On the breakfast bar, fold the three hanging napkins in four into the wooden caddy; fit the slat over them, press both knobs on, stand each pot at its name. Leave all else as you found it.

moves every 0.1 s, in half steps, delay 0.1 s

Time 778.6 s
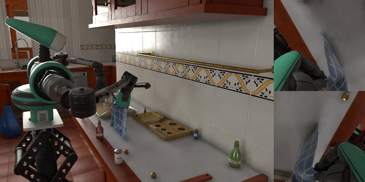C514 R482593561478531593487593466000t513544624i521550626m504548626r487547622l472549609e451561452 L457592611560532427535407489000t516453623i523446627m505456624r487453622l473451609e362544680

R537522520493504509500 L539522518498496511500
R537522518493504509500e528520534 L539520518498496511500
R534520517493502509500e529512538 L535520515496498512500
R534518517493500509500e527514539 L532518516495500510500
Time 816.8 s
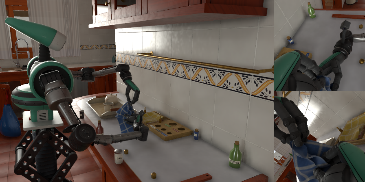C514 R484615570418496557557497582000t519550620i522559627m504548623r487547622l473550610e442606474 L490598572474593474409486540000t518451621i522439627m504450623r487450622l473449609e415568646

R505472502486508480500 L493478522489488498500
R506468504485508478500 L493474526486488497500
R504466505485508476500 L493474526486488497500e477500530
R506466504485510476500 L493476526488486496500
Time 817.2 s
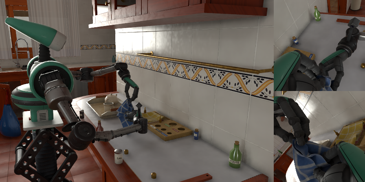C514 R485611571421512560560497580000t519550620i522559627m504548623r487547622l473550610e443602469 L489593576479591465406491534000t518451621i522439627m504450623r487450622l473449609e411569651

R506466504485510476500e512460470 L493476526488486496500
R507466506485508476500e514458474 L493476528487486494500
R507466508485508476500e515460477 L494476530487486494500
R507464508487510477500e514460480 L494478530487486494500
